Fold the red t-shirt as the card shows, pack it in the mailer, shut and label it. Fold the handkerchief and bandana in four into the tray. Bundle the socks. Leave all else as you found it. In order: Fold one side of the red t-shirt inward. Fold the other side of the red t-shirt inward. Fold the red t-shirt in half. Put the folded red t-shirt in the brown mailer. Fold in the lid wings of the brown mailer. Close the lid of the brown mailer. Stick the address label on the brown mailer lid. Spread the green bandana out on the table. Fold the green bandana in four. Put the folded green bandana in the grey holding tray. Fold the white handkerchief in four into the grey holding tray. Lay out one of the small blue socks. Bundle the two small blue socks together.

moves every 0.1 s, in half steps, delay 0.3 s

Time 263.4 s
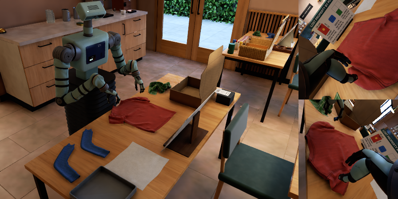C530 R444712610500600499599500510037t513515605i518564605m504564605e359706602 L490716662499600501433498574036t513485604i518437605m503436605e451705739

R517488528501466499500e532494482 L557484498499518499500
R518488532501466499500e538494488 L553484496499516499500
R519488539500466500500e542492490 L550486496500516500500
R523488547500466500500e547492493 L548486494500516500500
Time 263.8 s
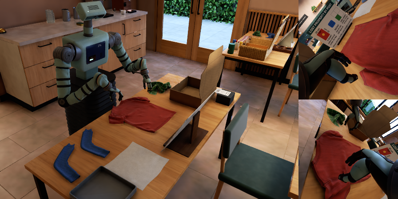C530 R448710615500600500593500536037t513515605i518564605m504564605e366704596 L504713661500600500446500584036t513485604i518437605m503436605e464700740

R525488552500468500500e554492497 L547486496499516499500
R526488560500468500500e556492503 L547486496499514499500
R529488568501466499500e560492511 L547486496499516499500
R530488573501466499500 L547486493499516499500
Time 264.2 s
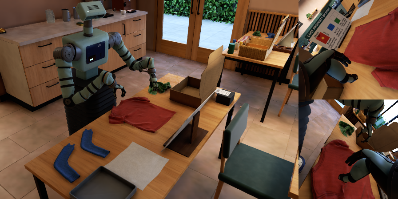C530 R453708625500600499581501559037t513515605i518564605m504564605e377702595 L516710659500600500457500590036t513485604i518437605m503436605e473695739

R531488577501466499500e571474496 L544488493500516500500
R532488584503466500500e579456478 L543488491500516500500
R533490588503468500500e586446480 L543490491500516500500
R534490590501468499500e590440490 L542492493499516499500
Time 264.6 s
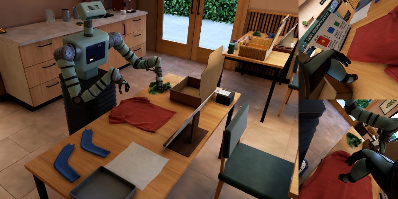C530 R461706644500600499560501580037t513515605i518564605m504564605e391699595 L528708658500600500470500595036t513485604i518437605m503436605e481690736

R533490586501470499500e588436499 L537492491500514497500
R529490578501472499500e577440509 L532492491501512499500
R522492561501478499500e555460520 L523494493500510500500
R514494543503486500500e532482527 L514494495499508499500
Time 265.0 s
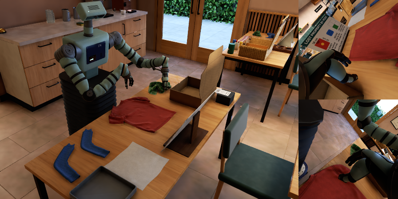C530 R469705661500600499541501591037t513515605i518564605m504564605e411685593 L537707656500600500480500598036t513485604i518437605m503436605e488686730

R506494524e513494518 L506494498
R498494507501498499500
hold
hold
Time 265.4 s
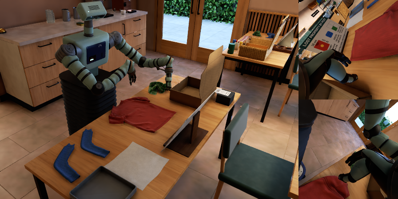C530 R473704671499600499530501595037t513515605i518564605m504564605e420679597 L541707655500600500486500599036t513485604i518437605m503436605e490683727

hold
hold
hold
R497498500 L496496501
hold
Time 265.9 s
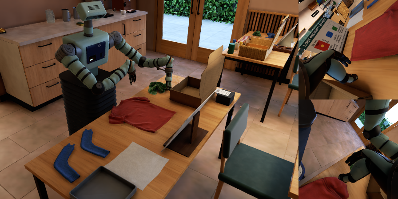C530 R473704671500600500530500596037t513515605i518564605m504564605e420679597 L541707655500600500486500599036t513485604i518437605m503436605e490683727

hold
hold
B500502496
B503509483
B506518465
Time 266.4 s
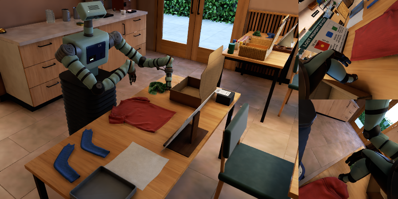C530 R473704671500600500530500596037t513515605i518564605m504564605e420679597 L541707655500600500486500599036t513485604i518437605m503436605e490683727

B509525451
R504500504500500500500 B510530442
L501500501 B511532439
B511530442
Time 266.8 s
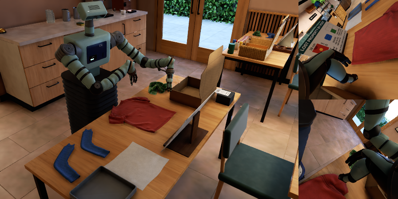C530 R477704667500600500539500592037t513515605i518564605m504564605e418679599 L543706644500600500496500600036t513485604i518437605m503436605e500683721

B509524451
B506517466
B503508484
hold
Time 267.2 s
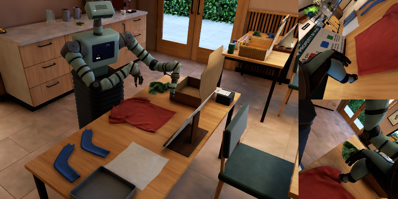C530 R486704659500600500555500583037t513515605i518564605m504564605e415680603 L547707624500600500514500599036t513485604i518437605m503436605e517683709

hold
R497496501
hold
hold
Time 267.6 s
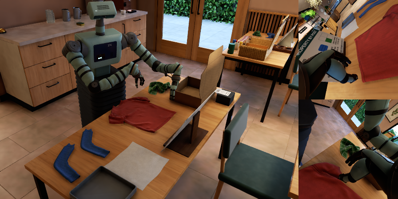C530 R486704658500600500557500583037t513515605i518564605m504564605e414680603 L546707622500600500516500599036t513485604i518437605m503436605e520683707

hold
hold
hold
R497500501e503496495 L497500501e506498501
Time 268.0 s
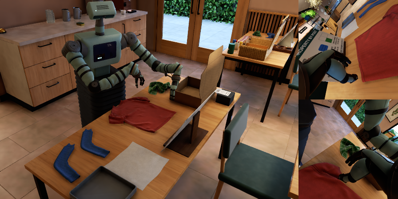C530 R487704658500600500556500583037t513515605i518564605m504564605e414679603 L547707622500600500516500599036t513485604i518437605m503436605e520683707

R497514501e508492475 L497514501e521498512
R498530499e515496460 L497532501e533506520
R499544497502500501500e518506459 L500546500502500501500e535516519
R498550499e517514464 L500550500e532518517
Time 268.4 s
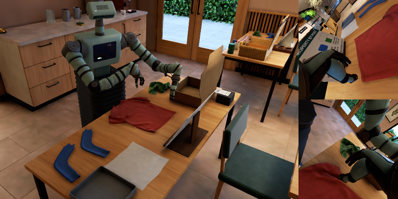C530 R486706658500600500556500583037t513515605i518564605m504564605e415679601 L546709623500600500516500599036t513485604i518437605m503436605e521683708

R497544501e516516470 L497544501e530518516
R497534501e517516473 L497534501e528518512
R496528502e521512473 L497526501e529514510
R497520501e525504471 L496514502e533508511
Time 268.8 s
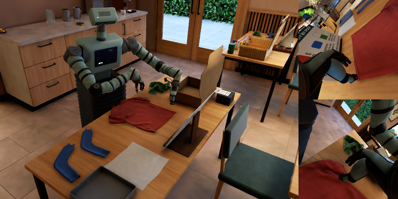C530 R486717658499600500556500583037t513515605i518564605m504564605e418681593 L547721622500600501516499599036t513485604i518437605m503436605e529687713

R497504501498500499500e518488478 L497500501498500499500e525492508
Re508486491
L496490502
hold
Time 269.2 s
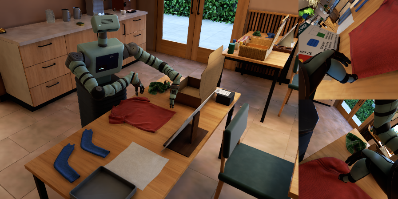C530 R487721658500600500557500582037t513515605i518564605m504564605e423682587 L547724622501600500516500599036t513485604i518437605m503436605e535688716

R497498501
R499500502
R501502510 L501502498
R502504520 L500502500
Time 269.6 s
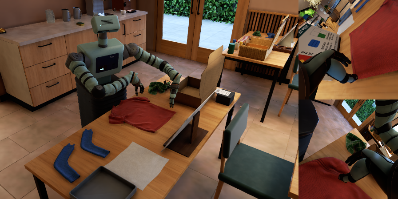C530 R486721658500600500556500583037t513515605i518564605m504564605e423681587 L546724623500600500516500599036t513485604i518437605m503436605e535687716

R505510531 L502504501
R505518538 L504510500500502500500
R505524538 L503518499
R505526534503500499500 L502522501
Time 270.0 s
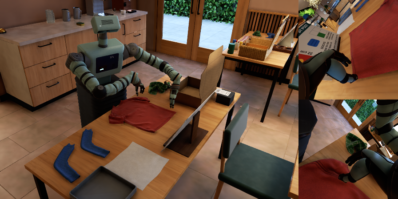C530 R487723662500600500556500583037t513515605i518564605m504564605e426682590 L547725622500600500516500599036t513485604i518437605m503436605e535688716

R503530525 L502524501500500500500
R500532516 L500526500
R498532508 L497528501
R498530503 L497528501
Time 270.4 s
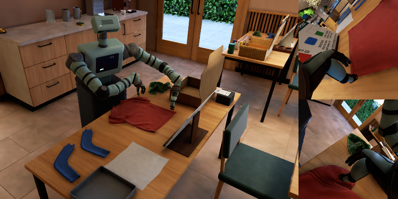C530 R489730670499600501556500583037t513515605i518564605m504564605e428686596 L548731622500600500517500599036t513485604i518437605m503436605e534690715

R497524501 L498524499
R498518499 L497516501
L497506501
hold
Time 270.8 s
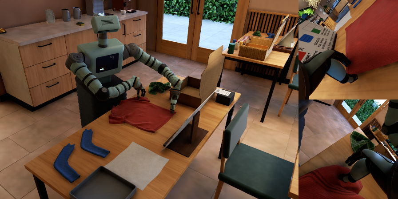C530 R489737671500600501556500583037t513515605i518564605m504564605e427690598 L548737622500600500517500599036t513485604i518437605m503436605e532693714

R498502499 L499504502m500499501
Rt501501500 Li500499501
hold
hold
R498502499t501503500i500497500m500497500 Lt500497500i500502500m500502501
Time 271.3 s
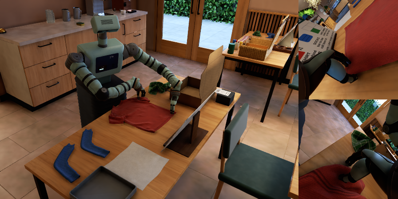C530 R489738671500600500556500583037t512515605i518564605m504564605e427691598 L548738622500600499516501599035t513485604i517437605m503437605e532694714

Rt501505500i500495500m500496500 Lt500495500i500505500m500504500
R497502498i500495500m500496500 L498504499i500505500m500505500
R497500498t500505500i500495500m500496500 L498502499t500496500i500505500m500505500
R497500498t500505500i500495500m500496500 Lt500496500i500506500m500504500
Rt500505500i500495500m500496500 L499502502t500496500m500504500
R497500498t500505500i500495500m500496500 L497504501t500496500i500506500m500504500
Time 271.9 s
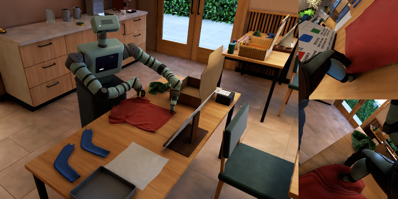C530 R489738670500600500556500583030t512517605i518559605m504560605e426691598 L548737622500600499517501599028t513481604i517440605m503440605e532694714

Rt501506500i500495500m500496501 L498504499t500496500i500506500m500504501
R497502498t501506500i500495500m500496501 Lt500496500i500506500m500504501
Rt501506500i500495500m500495500 L497504501t500496500i500507499m500505500
R498502499t500507500i500495500m500494500 L497504501t500496500i500507499m500505500
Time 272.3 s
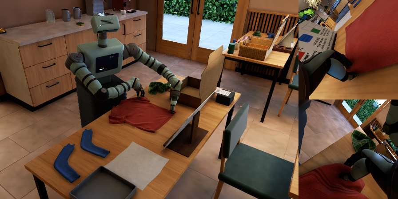C530 R488737670500600500556500583021t512520605i518553605m504555605e426691598 L548737621500600499516501599019t513476604i517445606m503445605e532694713

R498502499t501507500i500494500m500494500 L498502499t500496500i500506500m500505500
R497502498t500508500i500494500m500494500 Lt500495500i500505500m500505500
R497502498t500508499i500494499m500494499 L498504499t500495500i500506500m500505500
Rt501509499i500493498m500494499 Lt500495500i500507499m500505500
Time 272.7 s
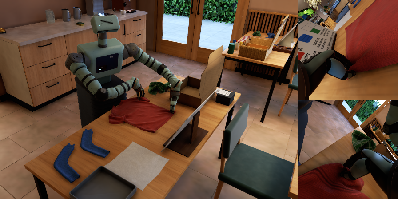C530 R488737669500600500556500583011t512525605i518547606m504549606e426691597 L548737621500600499516501599008t513472605i517452605m503451605e532694713

R498502499t501504499m500494500 L499502502t500493499i500507498m500505500
Rm500495500 Lt500497499i500503499m500505500
Rt501507498i500498499m500499499 Lt501488496i499508497m500503498
Rt502521492i498490495m500495496 Lt502475490i498516493m501507496
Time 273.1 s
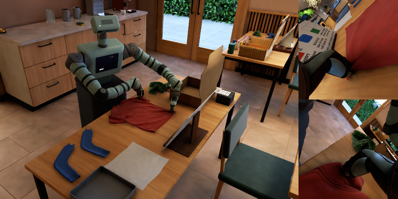C530 R488737669500600501556500583000t512529606i518541605m504543606e425691597 L548737620500600500517501599002t513471606i518456606m503457606e532694712

Rt504533485i497482491m501491494 Lt504463481i497524487m501510493
Rt506539478i498476486m501488492 Lt505461478i497526485m501512493
hold
hold
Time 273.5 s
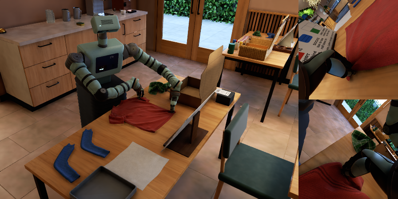C530 R488737669500600501556500583000t511530605i516541605m503542605e425691597 L548737620500600500517500599000t513470605i518457606m504457605e532694712

Rm500488493
hold
hold
hold
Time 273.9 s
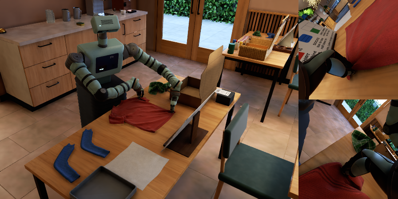C530 R488737669500600501556500583000t512531605i517539605m504542605e425691597 L548737620500600500517500599000t513469605i518457606m504457605e532693712

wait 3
R497494498 L497498498
R494488494501500498500 L495494497503500499500
R492478490502502497500 L494486494507500497500
R487470487505502496500 L491478492508500495500
R483468485505500496500 L488474488508500495500
R481470481508500495500 L488476486510500492500
R480472476509500494500 L487478483512500491500
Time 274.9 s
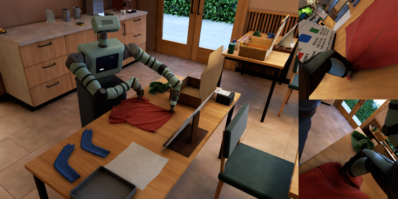C530 R487734667502600502557498582000t512531605i517539605m504542605e423690593 L548736619501600503517497599000t513469605i518457606m504457606e533692710

R479472473511500493500 L485480482515500490500
R478476470511500493500 L483482478516500489500
R475482468512500491500 L481484477517500487500
R472490469514500492500 L483490478517500487500
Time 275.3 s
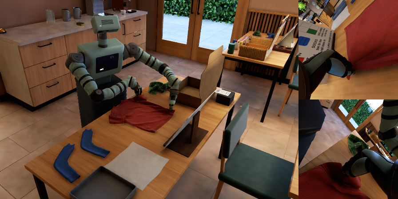C530 R483728663506600508557490582000t512531605i517539605m504542605e417689587 L546731616507599511516488598000t513469605i518457606m504457605e535688704

R475496468514498492500 L483494478519500488500
R475498468515498490500 L481498477520500486500
R473500467516500489500 L481500474521500485500
R471502466516500489500 L481498474521500485500
